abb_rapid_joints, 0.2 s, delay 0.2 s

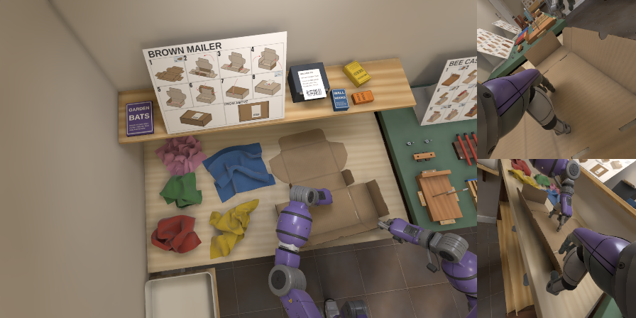R joints 34 38 -9 129 53 -78 -11, 426 -159 81, 6 6 -100, 70 71 9, 27, tips 16 18 106, 16 76 108, 6 44 75, -10 40 66. L joints 80 18 -44 60 76 -76 -66, 580 60 16, 1 0 -100, -4 100 0, 55, tips 16 1 124, 14 -96 125, 6 -43 74, -10 -40 66. Torso joints 389. Base. Camera 418 406 1216, 32 -3 -95, -13 -99 -1
T_ROB_R: MoveAbsJ [34.1,38.1,-8.8,128.9,53.3,-77.6,-11.1], vmax, fine, tool0;
T_ROB_R: g_MoveTo 27.4;
T_ROB_R: Set_thumb [16.3,17.5,106.4];
T_ROB_R: Set_index [16.1,76.0,107.7];
T_ROB_R: Set_middle [6.3,43.8,74.7];
T_ROB_R: Set_ring [-10.0,40.0,66.2];
T_ROB_L: MoveAbsJ [80.0,18.0,-44.4,60.2,76.3,-76.4,-65.9], vmax, fine, tool0;
T_ROB_L: g_MoveTo 55.1;
T_ROB_L: Set_thumb [16.1,0.7,123.9];
T_ROB_L: Set_index [14.1,-95.6,125.4];
T_ROB_L: Set_middle [6.4,-43.3,74.3];
T_ROB_L: Set_ring [-9.9,-40.3,65.9];
Set_torso [388.7];
Set_base [0.0,0.0,0.0];

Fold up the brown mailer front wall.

T_ROB_R: MoveAbsJ [39.6,34.8,-14.2,118.1,52.8,-74.1,-17.6], vmax, fine, tool0;
T_ROB_R: g_MoveTo 27.5;
T_ROB_R: Set_thumb [16.4,17.5,106.3];
T_ROB_R: Set_index [15.9,76.5,108.2];
T_ROB_R: Set_middle [6.3,43.8,74.8];
T_ROB_R: Set_ring [-9.9,40.0,66.3];
T_ROB_L: MoveAbsJ [79.4,17.7,-44.6,58.6,76.1,-75.8,-67.4], vmax, fine, tool0;
T_ROB_L: g_MoveTo 40.1;
T_ROB_L: Set_thumb [13.0,-3.5,125.2];
T_ROB_L: Set_index [15.3,-82.6,127.0];
T_ROB_L: Set_middle [6.4,-43.4,73.8];
T_ROB_L: Set_ring [-9.9,-40.3,66.0];
Set_base [0.1,0.1,0.0];
